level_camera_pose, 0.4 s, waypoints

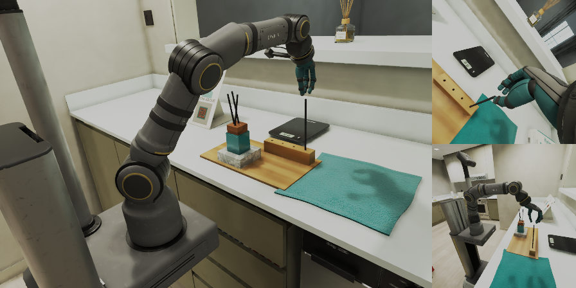R 245 256 885, -1 100 0, 64 1 76, 15, tips 13 25 105, 18 53 106, 3 53 105. Base. Camera 1416, -4 42 91, 100 9 0
R561564471499600500564501576015t500500500i500500500m500500500 B500500500

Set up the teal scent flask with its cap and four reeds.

R562573471500600500565500576015i500501500
